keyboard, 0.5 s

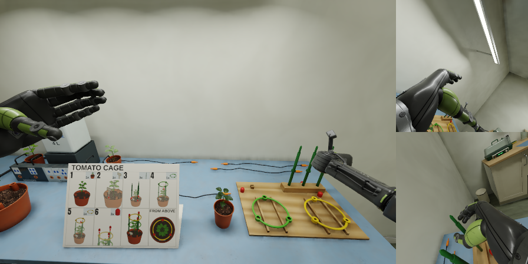R 596 407 611, 25 42 87, 96 1 -28, 32, tips 14 23 125, 24 70 125, 6 70 125, -10 40 66, -21 39 60. L -190 71 243, 100 -7 -2, 0 34 -94, 96, tips 15 12 123, 21 -106 124, 4 -106 125, -13 -107 122, -28 -104 102. Base. Head -18 25. Camera 1451, 0 43 90, 100 0 0

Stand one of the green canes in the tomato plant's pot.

R> f1 w2 x17 thumb 2 12 0 index -2 -6 1 middle -3 -7 2 L> s1
